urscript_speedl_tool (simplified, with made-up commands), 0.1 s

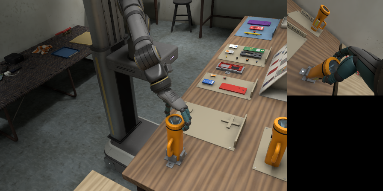R 60 508 551, -2 100 1, 66 2 -75, 62, tips 13 1 104, 20 76 106, 5 76 105. Camera 1460, -5 59 81, 100 8 0

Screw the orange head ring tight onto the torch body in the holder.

speedl(in_tool([-0.010, -0.008, 0.001, 0.08, 0.01, -0.17]), a=5)
rq_move(82)
set_thumb([0.000, -0.050, 0.000])
set_index([0.000, 0.000, 0.000])
set_middle([0.000, 0.000, 0.000])
